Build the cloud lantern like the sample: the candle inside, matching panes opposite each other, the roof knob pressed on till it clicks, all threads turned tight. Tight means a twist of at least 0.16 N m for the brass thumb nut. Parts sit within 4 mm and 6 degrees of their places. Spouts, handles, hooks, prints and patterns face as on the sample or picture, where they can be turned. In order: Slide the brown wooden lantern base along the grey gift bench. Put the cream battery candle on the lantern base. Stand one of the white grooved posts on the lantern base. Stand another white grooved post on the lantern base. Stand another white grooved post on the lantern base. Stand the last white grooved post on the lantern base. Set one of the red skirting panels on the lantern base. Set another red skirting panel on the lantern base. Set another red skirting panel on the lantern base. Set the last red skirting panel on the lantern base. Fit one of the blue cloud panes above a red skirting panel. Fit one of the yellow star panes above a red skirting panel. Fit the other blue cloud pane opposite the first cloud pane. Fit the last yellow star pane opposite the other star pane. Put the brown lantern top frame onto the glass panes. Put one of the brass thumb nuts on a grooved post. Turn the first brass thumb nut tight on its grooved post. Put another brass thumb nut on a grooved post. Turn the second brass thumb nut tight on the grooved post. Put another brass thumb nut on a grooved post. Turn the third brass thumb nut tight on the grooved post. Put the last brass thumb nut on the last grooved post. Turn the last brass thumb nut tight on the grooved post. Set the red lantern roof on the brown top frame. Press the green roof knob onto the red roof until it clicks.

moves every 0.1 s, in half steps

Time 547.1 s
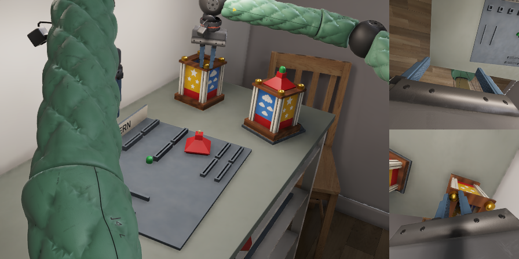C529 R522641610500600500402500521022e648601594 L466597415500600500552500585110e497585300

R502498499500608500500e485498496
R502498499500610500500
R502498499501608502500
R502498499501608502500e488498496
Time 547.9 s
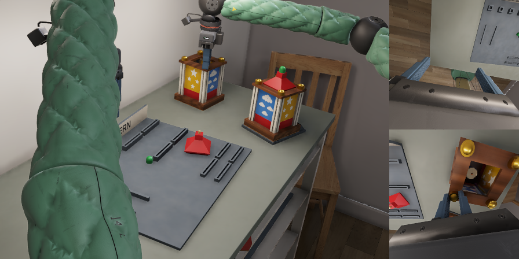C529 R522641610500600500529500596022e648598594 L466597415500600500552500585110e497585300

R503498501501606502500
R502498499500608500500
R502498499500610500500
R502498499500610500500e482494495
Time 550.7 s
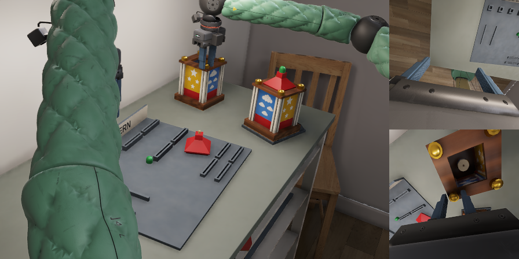C529 R522641610500600500560500580033e648597594 L466597415500600500552500585110e497586300

R502498499500392500500
R502498499500392500500e482510498
R503496498500392500500
R503496498501392502500
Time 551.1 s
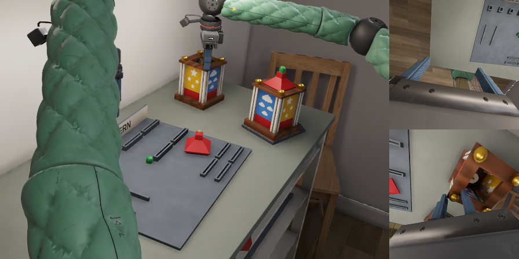C529 R522641610500600500482500598033e648599594 L466597415500600500552500585110e497585300

R502496499501390502500e482508498
R502496499500392500500
R502496499500392500500
R502498499500392500500
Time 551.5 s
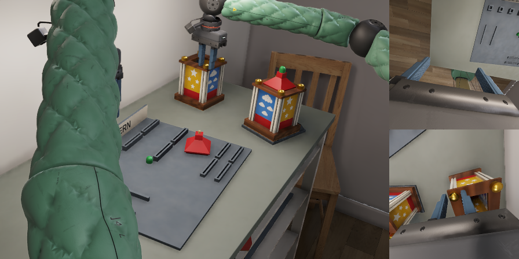C529 R522641610500600500416500554033e648600594 L466597415500600500552500585110e497585300

R502496499500392500500e483508497
R502496499500390500500
R502496499500390500500
R502496499500390500500
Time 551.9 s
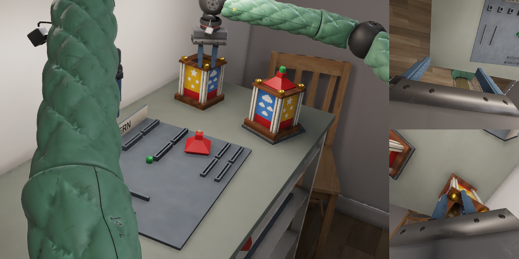C529 R522641610500600500403500475033e648601594 L466597415500600500552500585110e497585300

R503496498500392500500e483506497
R503498498500392500500
R502496499500392500500
R502498499500400500500
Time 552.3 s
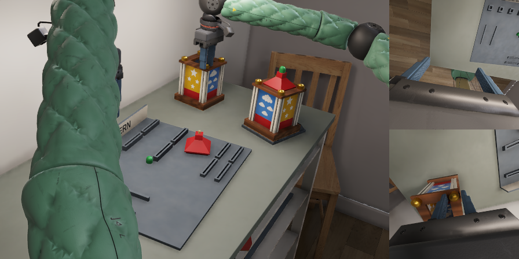C529 R522641610500600499451500413033e647603594 L466597415500600500552500585110e497586300

R502496499501438502500e486502497
R503496501501478502500
R503494501500496500500
R502498499
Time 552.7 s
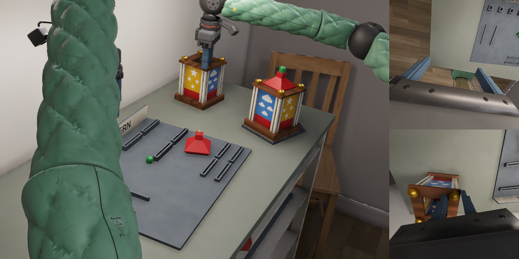C529 R522641610500600500469500405033e648602594 L466597415500600500552500585110e497585300

hold
hold
hold
R503496498500542500485
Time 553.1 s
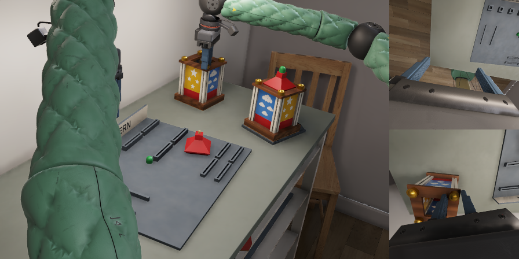C529 R522641610500600500464500407033e648602594 L466597415500600500552500585110e497585300

R503496498500582500500
R502498499500594500500
R502498499500598500500e485498496
R502498499500598500500
